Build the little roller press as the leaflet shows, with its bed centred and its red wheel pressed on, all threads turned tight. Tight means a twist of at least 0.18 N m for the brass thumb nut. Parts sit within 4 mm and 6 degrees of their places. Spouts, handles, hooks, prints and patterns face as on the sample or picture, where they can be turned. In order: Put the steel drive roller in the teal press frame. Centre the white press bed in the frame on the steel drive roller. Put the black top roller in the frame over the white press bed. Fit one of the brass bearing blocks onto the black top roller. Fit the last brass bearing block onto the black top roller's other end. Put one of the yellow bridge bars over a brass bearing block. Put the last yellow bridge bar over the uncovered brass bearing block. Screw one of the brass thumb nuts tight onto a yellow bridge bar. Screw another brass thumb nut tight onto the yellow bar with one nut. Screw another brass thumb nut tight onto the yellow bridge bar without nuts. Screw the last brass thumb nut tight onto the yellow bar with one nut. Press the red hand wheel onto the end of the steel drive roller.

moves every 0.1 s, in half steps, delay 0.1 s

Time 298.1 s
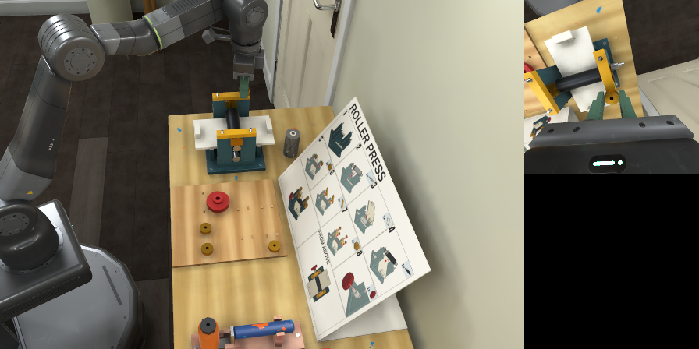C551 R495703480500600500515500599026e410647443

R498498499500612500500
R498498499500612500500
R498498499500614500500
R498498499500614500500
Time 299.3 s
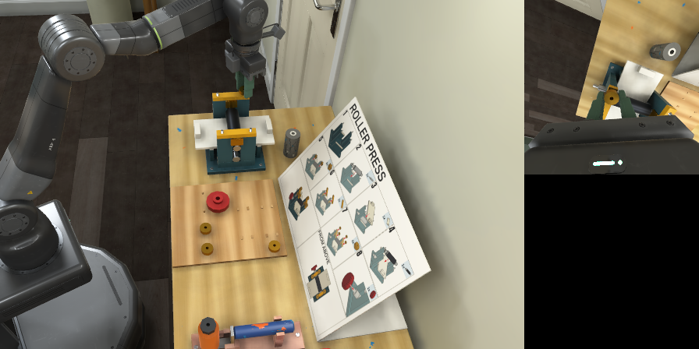C551 R495703480500600500547500412026e410647443

R498498499500612500500
R498498499500614500500
R498498499500614500500
R498498499500612500500
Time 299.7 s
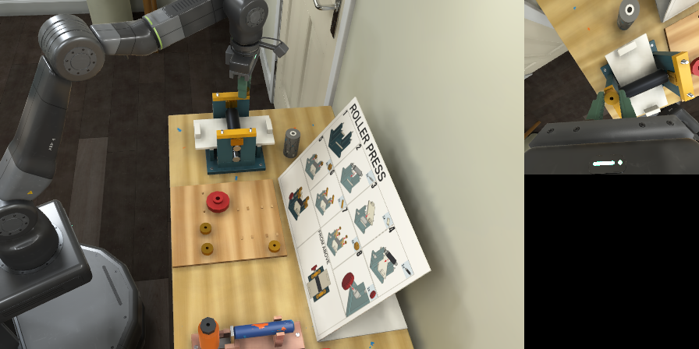C551 R495703480500600500466500406026e410647443

R498498499500612500500
R498498499500612500500
R498498499500612500500
R498498499500608500500
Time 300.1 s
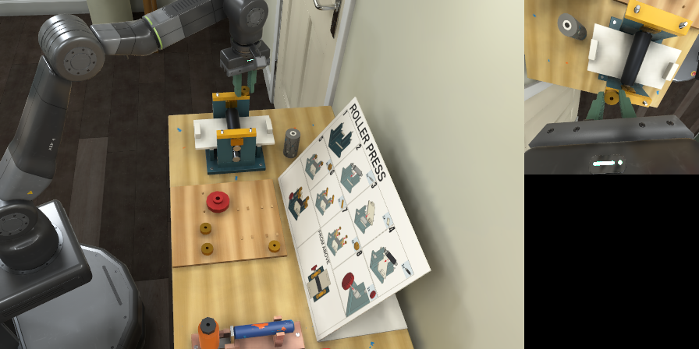C551 R495703480500600500407500462026e410647443

R498498499500590500500
R498498499500568500500
R498498499500538500500
hold
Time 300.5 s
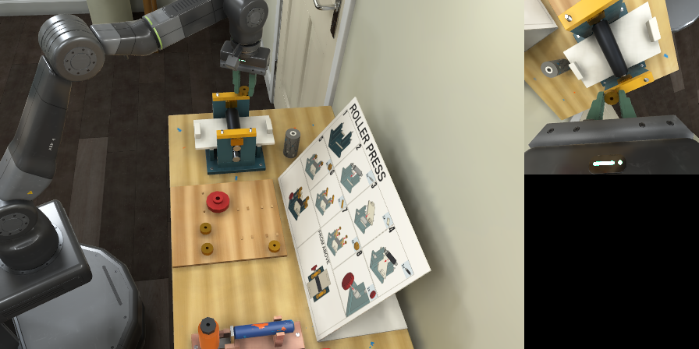C551 R495703480500600500404500528026e410647443

hold
R498498499500500500510
R498498499500500500506
hold
hold
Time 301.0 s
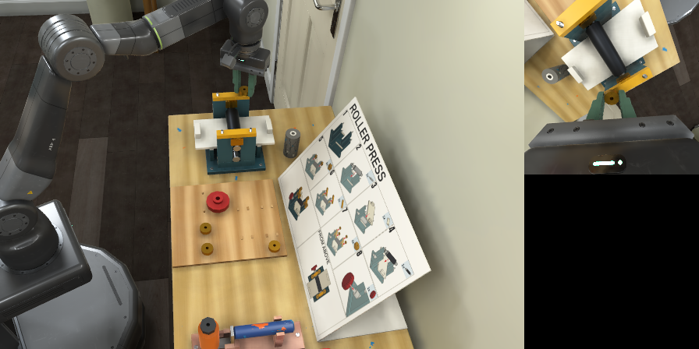C551 R495703480500600500406500533026e410647443

hold
hold
R498498499500494500500
R498498499500464500500
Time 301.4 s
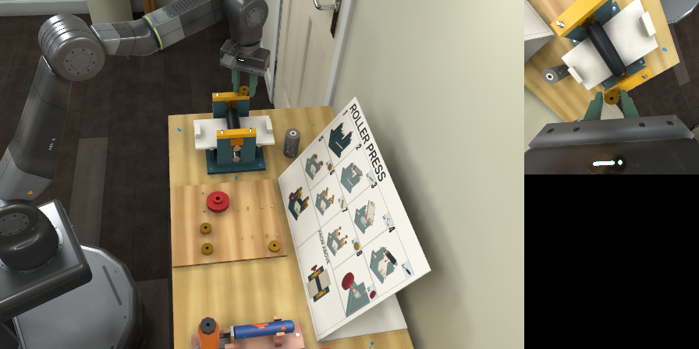C551 R495703480500600500406500533032e410647443

R498498499500430500500
R498500499500406500500
R498500499500394500500
R498498499500390500500
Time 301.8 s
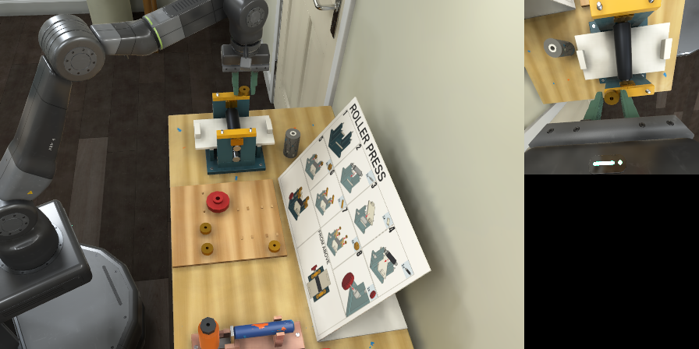C551 R495703480500600500402500479032e410647443

R498498499500388500500
R498498499500388500500
R498498499500388500500
R498498499500388500500
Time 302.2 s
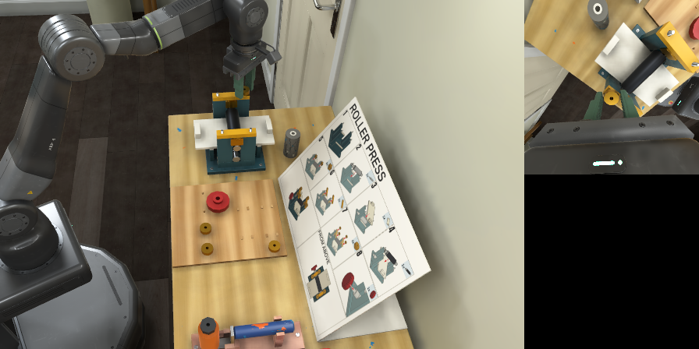C551 R495703480500600500449500414032e410647443

R498498499500388500500
R498498499500388500500
R498498499500388500500
R498498499500388500500
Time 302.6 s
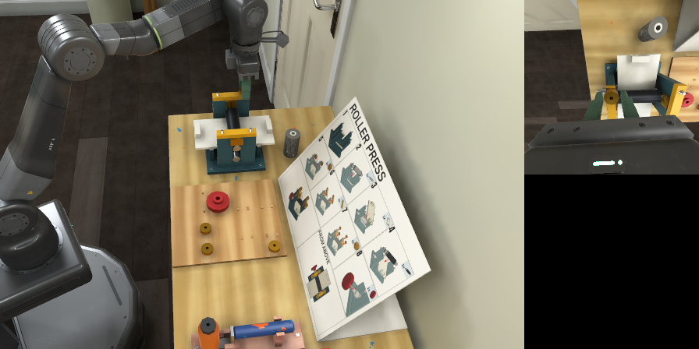C551 R495703480500600500540500408032e409647443

R498500499500388500500
R498500499500388500500
R498498499500386500500
R498498499500386500500
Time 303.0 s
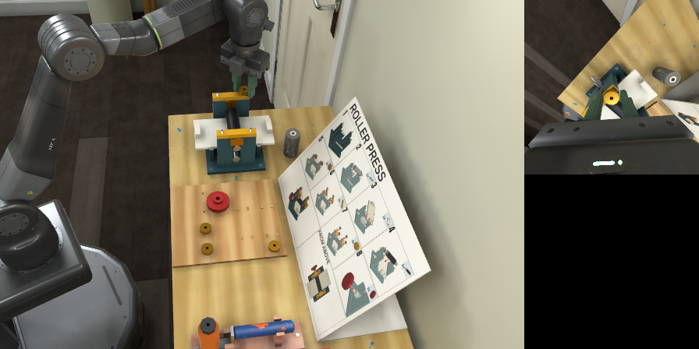C551 R495703480500600500591500458032e410647443

R498498499500388500500
R498498499500388500500
R498498499500388500500
R498500499500388500500
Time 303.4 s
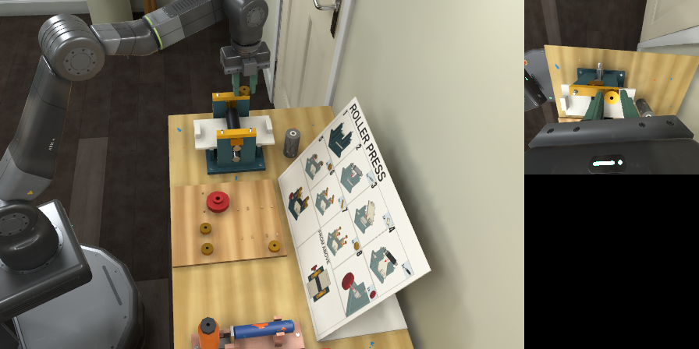C551 R495703480500600500592500539032e410647443

R498500499500388500500
R498498499500388500500
R498498499500390500500
R498498499500398500500
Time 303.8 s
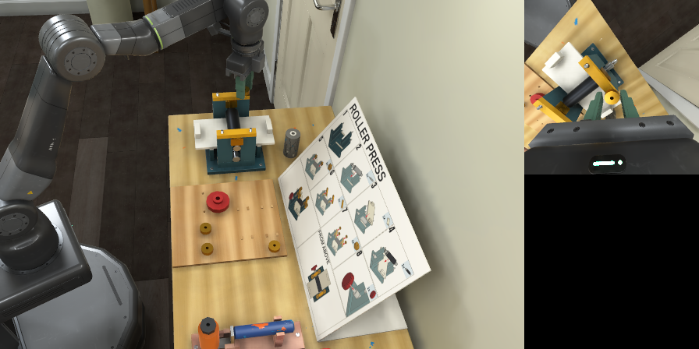C551 R495703480500600500533500594032e410647443

R498498499500414500500
R498498499500450500500
R498498499500482500500
hold
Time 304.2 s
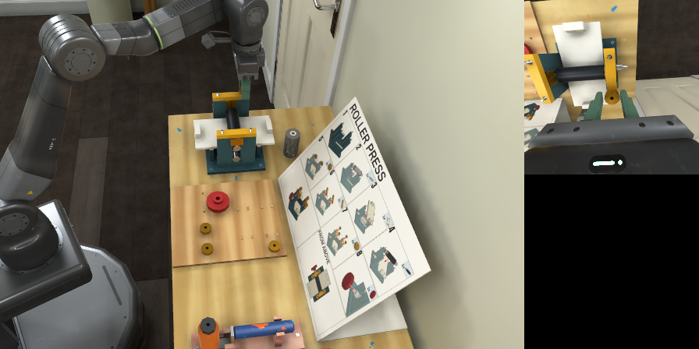C551 R495703480500600499483501599032e410647443

hold
R498500499501500498468
hold
hold
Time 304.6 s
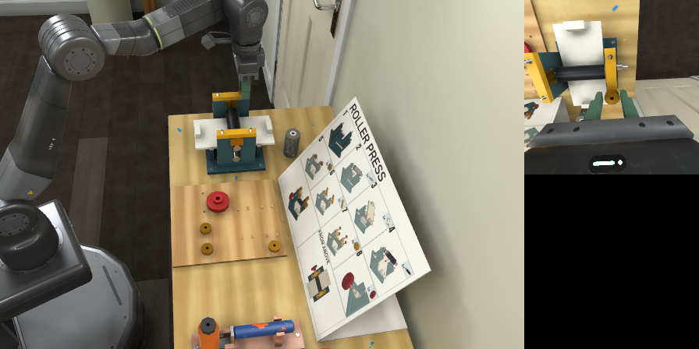C551 R495703480500600500482500598031e410647443

hold
R498498499500504500500
R498498499500524500500
R498498499500548500500
